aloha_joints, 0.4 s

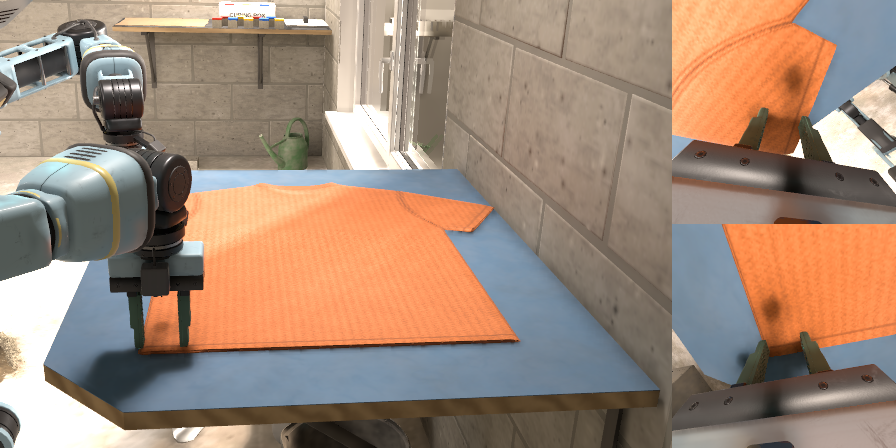R joints 133 53 -97 114 -86 87 -29, 485 -243 816, 0 0 -100, 100 0 0, 44. L joints 146 58 -110 135 -85 80 18, 386 231 815, 1 0 -100, -84 -54 -1, 44. Torso joints 274. Base. Camera 583 -1137 1302, 12 93 -35, 99 -12 3
[2.542, 1.004, -1.920, 2.362, -1.476, 1.404, 0.321, 0.40, 2.314, 0.919, -1.685, 1.994, -1.505, 1.523, -0.506, 0.40, 0.274, 0.000, 0.000, 0.000]

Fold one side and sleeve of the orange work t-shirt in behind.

[2.537, 1.003, -1.923, 2.361, -1.482, 1.400, 0.321, 0.40, 2.306, 0.913, -1.687, 1.981, -1.511, 1.517, -0.513, 0.40, 0.274, 0.000, 0.000, 0.000]
